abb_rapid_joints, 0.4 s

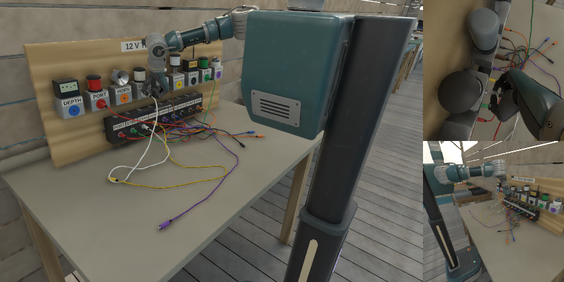R joints 95 28 -109 82 -103 74 -13, 660 -90 205, 42 42 -80, -11 -85 -51, 0, tips 16 38 106, 18 58 108, 7 45 63, -11 43 56, -22 42 51. Torso joints 756. Base. Camera -169 574 557, 53 -71 -46, -78 -62 5
MoveAbsJ [94.9,28.1,-109.0,81.9,-102.8,73.6,-12.9], vmax, fine, tool0;
g_MoveTo 0.0;
Set_thumb [16.1,37.5,105.8];
Set_index [18.4,57.8,107.9];
Set_middle [6.5,45.0,62.6];
Set_ring [-10.5,42.6,55.9];
Set_little [-22.0,41.5,51.1];
Set_torso [756.4];
Set_base [0.0,0.0,0.0];

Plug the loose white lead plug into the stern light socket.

MoveAbsJ [94.8,28.2,-108.9,81.1,-103.4,72.7,-14.3], vmax, fine, tool0;
g_MoveTo 0.4;
Set_thumb [22.3,64.9,83.3];
Set_index [25.5,28.9,83.8];
Set_middle [6.5,45.0,62.5];
Set_ring [-10.7,42.7,55.6];
Set_little [-21.5,41.5,51.7];
Set_base [0.2,0.0,0.0];
